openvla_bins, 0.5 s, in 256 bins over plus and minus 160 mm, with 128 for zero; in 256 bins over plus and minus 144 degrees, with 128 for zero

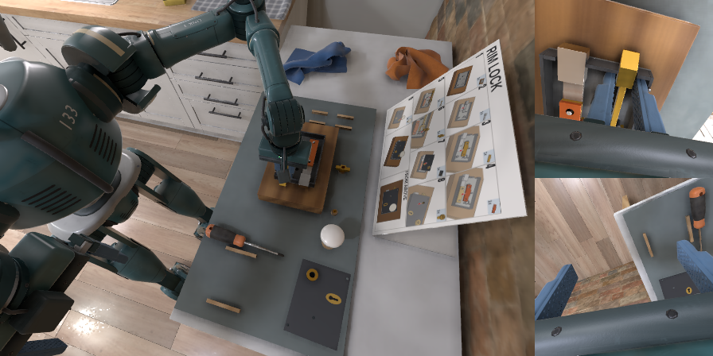R -240 161 343, 8 46 88, 44 -81 38, 110. L 46 -16 663, 7 46 89, -96 -21 19, 20. Base. Camera 656, -7 -47 -88

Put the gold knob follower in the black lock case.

128 128 128 128 128 128 255 170 106 103 130 141 153 47 128 128 128
